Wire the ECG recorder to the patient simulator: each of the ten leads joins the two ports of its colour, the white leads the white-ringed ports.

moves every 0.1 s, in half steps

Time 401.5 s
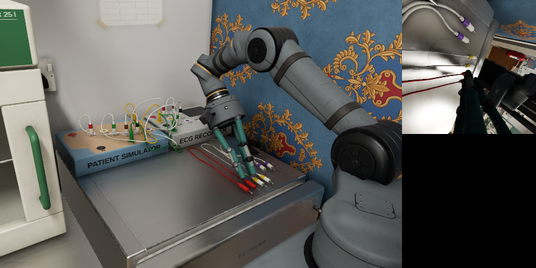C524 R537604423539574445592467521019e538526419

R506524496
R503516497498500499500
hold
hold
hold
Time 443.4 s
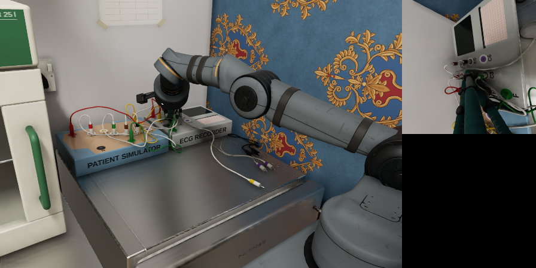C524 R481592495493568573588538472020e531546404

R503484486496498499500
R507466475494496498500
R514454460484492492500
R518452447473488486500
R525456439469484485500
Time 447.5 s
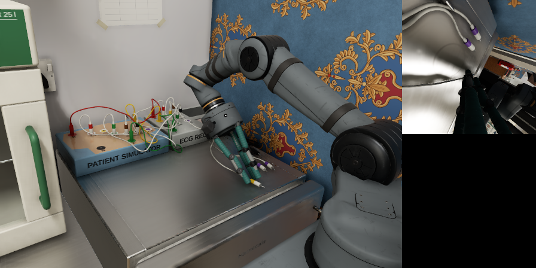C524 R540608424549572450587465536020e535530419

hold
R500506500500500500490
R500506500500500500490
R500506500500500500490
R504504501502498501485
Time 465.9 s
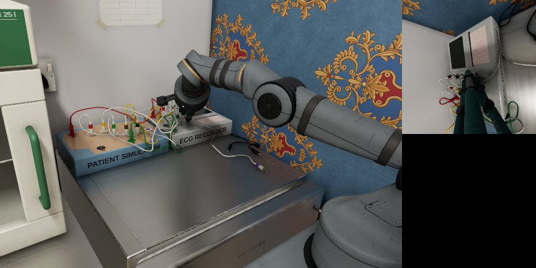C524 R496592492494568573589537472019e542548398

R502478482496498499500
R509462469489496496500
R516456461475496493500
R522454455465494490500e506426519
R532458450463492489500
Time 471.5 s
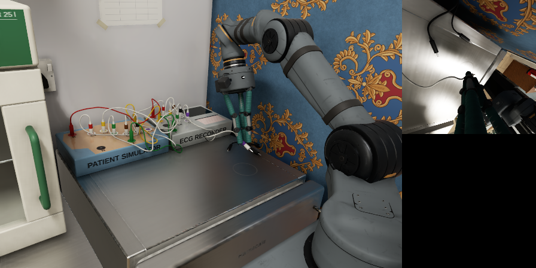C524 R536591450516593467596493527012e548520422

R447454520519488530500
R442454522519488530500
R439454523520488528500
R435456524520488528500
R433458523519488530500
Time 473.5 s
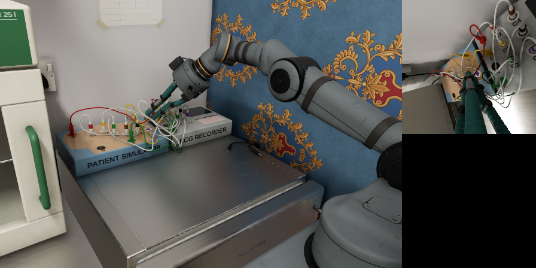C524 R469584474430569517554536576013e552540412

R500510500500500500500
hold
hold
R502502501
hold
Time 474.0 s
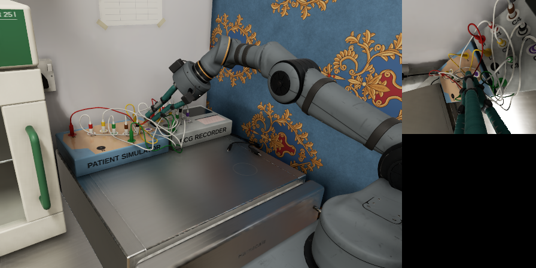C524 R469586474430569517554536576013e552540412

hold
hold
R500506500497500501500
R500510500495500502500
R498512499495500502500
R500514500
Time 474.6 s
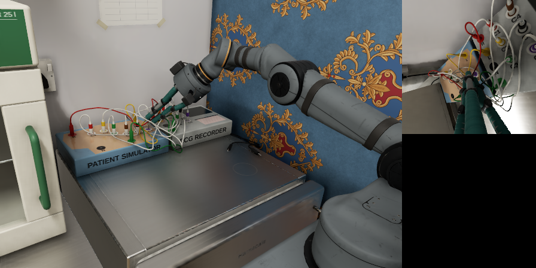C524 R469587474429569515554539575013e552542413

R500514500
R500512500
R502510501
hold
hold
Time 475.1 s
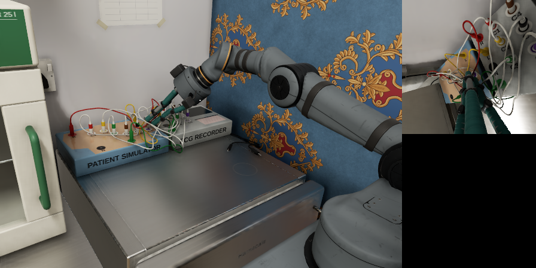C524 R469589474429568515554539575013e553543413

R502518501
R503528499
R503528499
R503530499
R502530501
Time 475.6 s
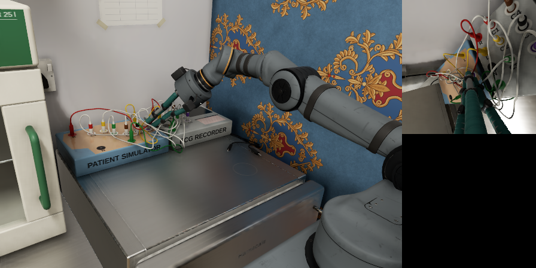C524 R469591474427567516553539575013e553545413

R499530504
R499524502
R497522501
R498512499
R500504500
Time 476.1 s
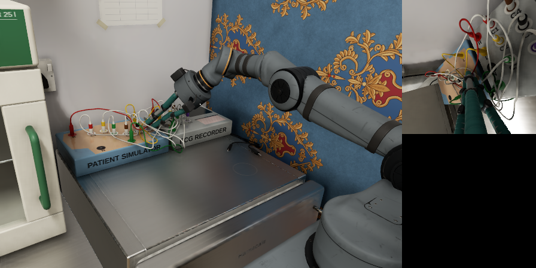C524 R469591474428568516553540575013e553545413

R502502501
hold
hold
R502502501500500500510
R502502501500500500507
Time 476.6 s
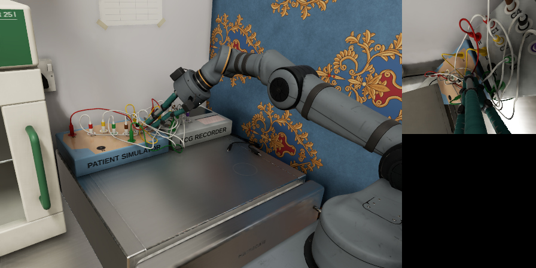C524 R469592474429568515554539575015e553544413

hold
hold
R505490498498500499500
R517476495499502497500
R528466497493512495500
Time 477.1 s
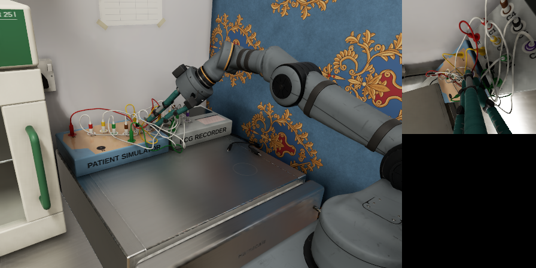C524 R471588473430569516556540573020e554542413

R533464497486522493500
R537464498482528490500
R541466497483530488500
R545466499483532488500
R551468501481532487500e505460491
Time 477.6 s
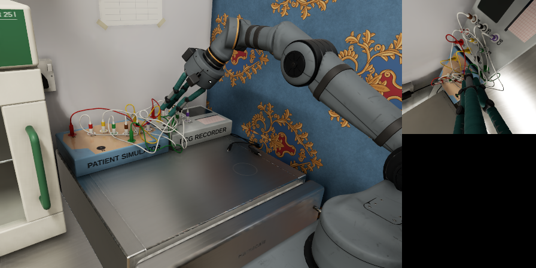C524 R483578473442578522577543547020e556529408

R552474501481530487500e506468496
R554480502481530487500
R556484503481532487500
R556488503481532487500
R557494505481530487500
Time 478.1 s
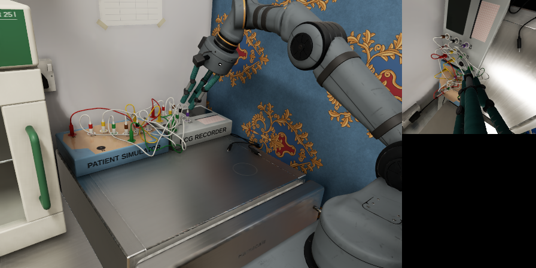C524 R498573473458588522591540514020e558521407

R559498506481530487500
R559504508481532489500
R559510506481532489500
R557514507481530487500
R555518506483530488500
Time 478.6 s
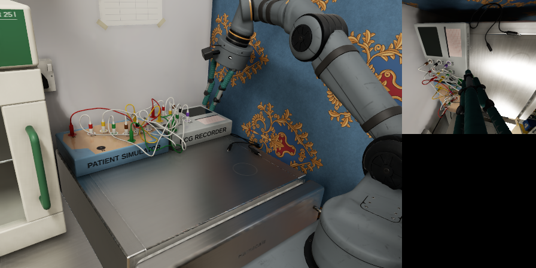C524 R515576475473595516593530480020e560517411

R553524506483530488500
R553530506481532487500
R547534506481532487500
R539538505481530487500
R531536502481530487500e484526535
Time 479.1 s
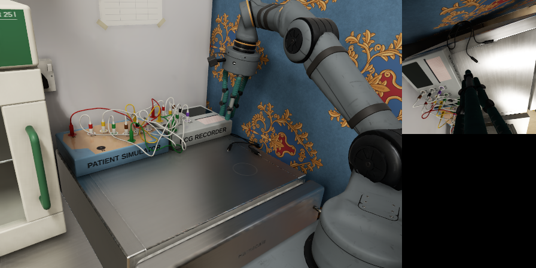C524 R527584476487599504585513449020e559520418

R525536502483530488500
R516534501483530488500
R509528499482532490500
R505524498484526490500
R505520498490516492500
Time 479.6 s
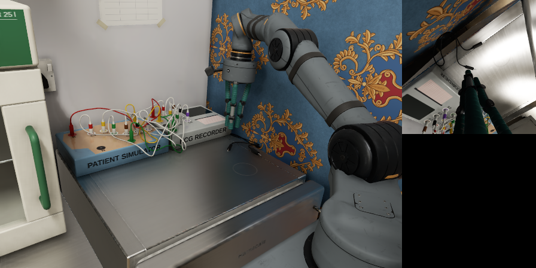C524 R531592476496599491569496427020e553526427

R503512499495508496500
hold
R500502500
hold
hold
hold
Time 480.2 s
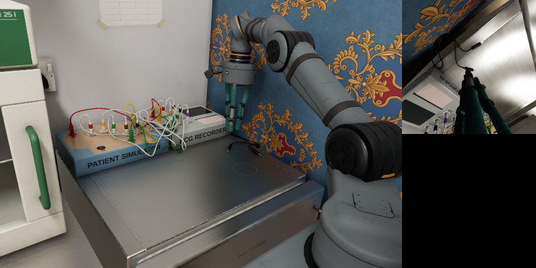C524 R531594476497599489567494426020e552527429

R497518490490502503500
R496536482481502506500
R496546482477502507500
R496546480474504508500
R496540482480502508500
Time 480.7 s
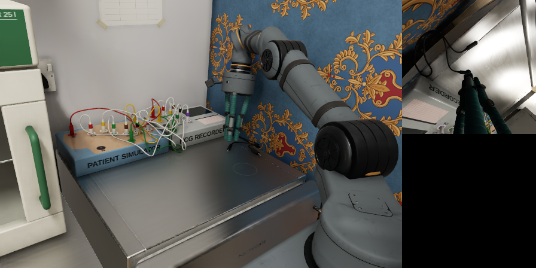C524 R530603472491596473566485426020e551535435

R498534489488500504500
R500524494
R501516498
R500508500500500500500
hold
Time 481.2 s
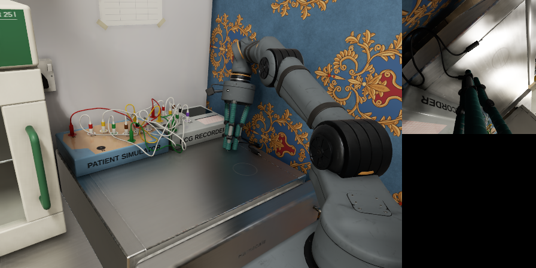C524 R530608470489594468566483427020e550539437

hold
hold
R500502500
R500494500
R501482503503500499500
R504464508512500496500
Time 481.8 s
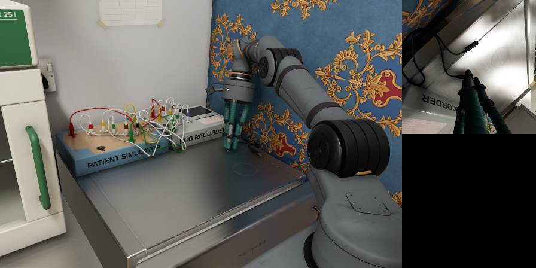C524 R530607471489594468566483427020e550538437

R506452513522500493500e513456469
R508448520526500492500e514462467
R509452524524500491500e506464470
R505466521517500493500
R504482514510500497500
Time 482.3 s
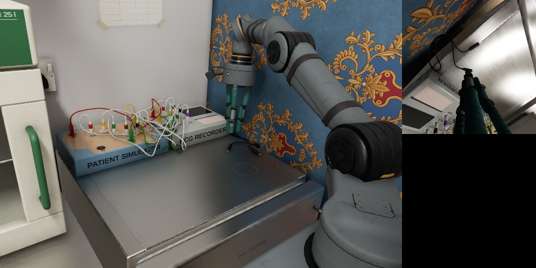C524 R532594475496599488565493424020e552528429

hold
hold
hold
hold
hold
hold
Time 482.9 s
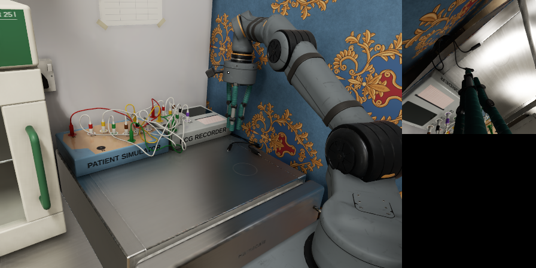C524 R532593476496599489565495424020e553527429

R497518490493500502500
R494536481483500505500
R493544478476500509500
R490544480473500510500
R493540483481500506500
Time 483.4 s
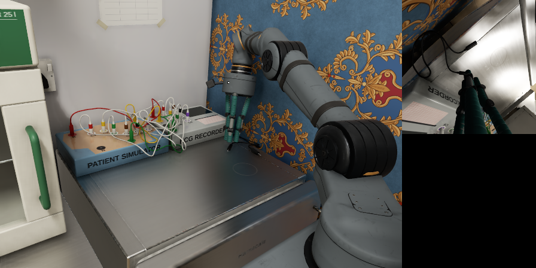C524 R530603472490595472566485426020e551534434

R494534487489500502500
R498524493495500502500
R499516497
hold
R500500500
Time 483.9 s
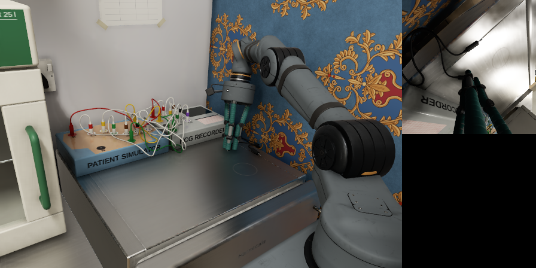C524 R530608470489594469566483427020e551538436

hold
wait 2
R500498500
R500490500
R501480503503500499500
R504464508510500495500
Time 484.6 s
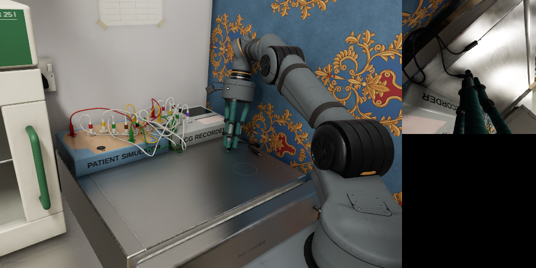C524 R530606471489595470566484426020e551536436

R506452515520500492500e507462473
R508448520524500491500
R509452522524500491500
R505468521517500495500
R504482514510500497500
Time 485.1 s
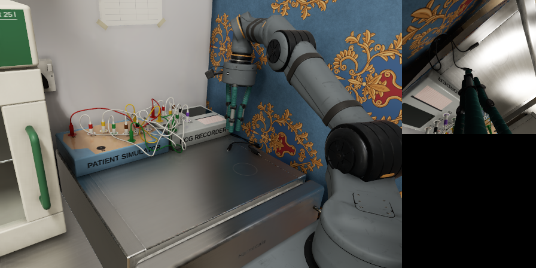C524 R532593476496599489565494424020e552527428

hold
hold
R500502500
hold
hold
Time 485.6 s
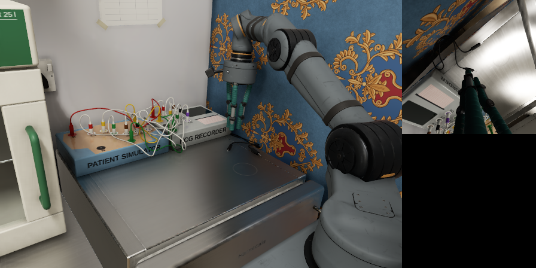C524 R532593476497599490565494424020e552527428

hold
R496518492490500503500
R495538483481500506500
R494550481476500509500
R494548481476500509500
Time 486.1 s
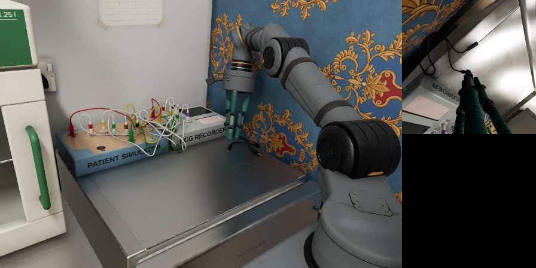C524 R531601473492597476566487426020e551532433

R495542483480500508500
R495536490485500506500
R498526493
R499516497
R503508499
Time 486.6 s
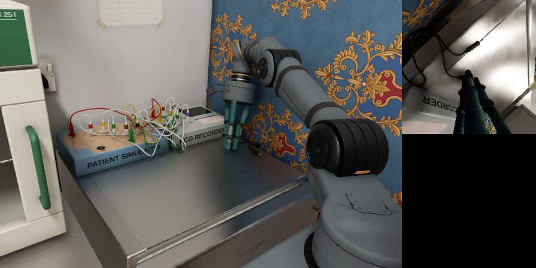C524 R530608471488594468566483427020e550539437

hold
hold
R502504501500500500490
R502504501500500500490
R502504501498500499490
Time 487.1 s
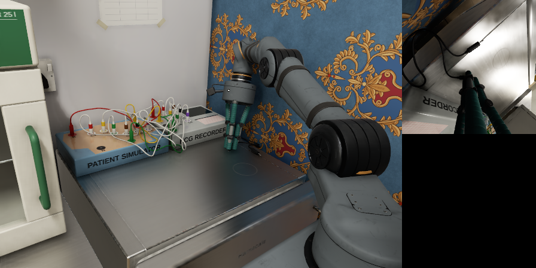C524 R530608471488594468566483427014e551539437

R498504499498500499485
hold
hold
hold
hold
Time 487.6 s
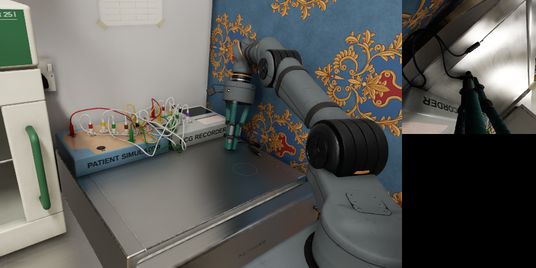C524 R530608471488594467566483427012e550539437

R498496495
R496486486
R493478470e515468474
R490476450e523458457
R485482433e523454447
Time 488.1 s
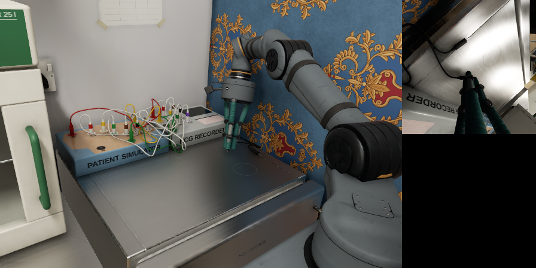C524 R528604462489594468566483427012e553533432

R483490426500500500500e520460443
R482498424
R482504424
R484510431
R485516444
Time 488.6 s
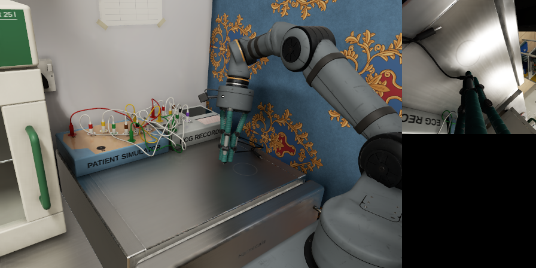C524 R523605443489594468566483427012e557524416

R490518463
R496518482
R500514494
hold
hold
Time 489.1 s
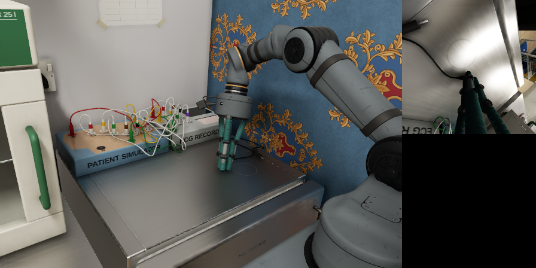C524 R523608439489594468566483427012e557524413

hold
hold
hold
hold
hold
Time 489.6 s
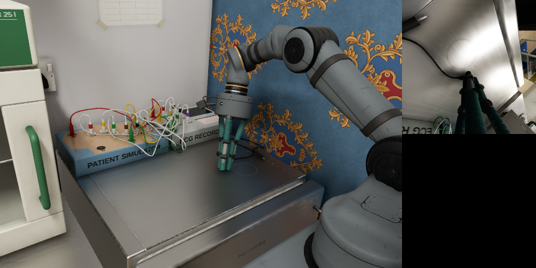C524 R523608439489594467566483427012e557524413

R500502500500500500510
R500502500500500500507
hold
hold
hold
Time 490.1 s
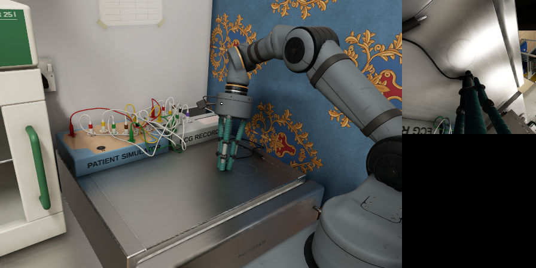C524 R523608439488594468566483427018e558524413

R501494503
R501484509498500499500
R507474523490500503500
R511470536483500507500
R515474541476500509500
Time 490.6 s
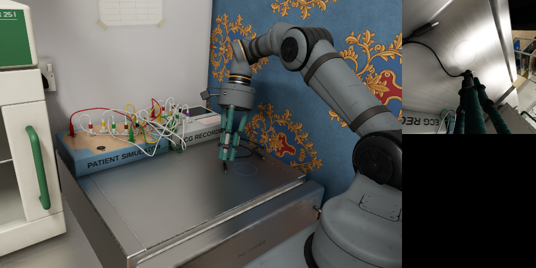C524 R525602444485590460566479428019e557524419

R513480536471500509500
R508490526478500507500
R503496516488500504500
hold
hold
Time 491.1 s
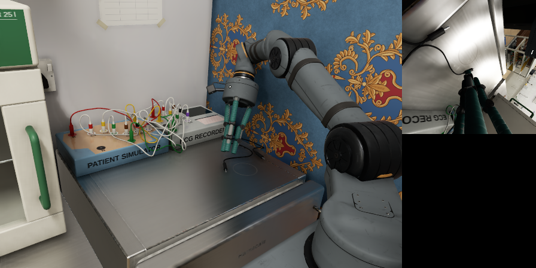C524 R526600449481583448568472432019e555532432

R500502500
R500502500
hold
hold
R498504495496490501500
R496510488493480502500
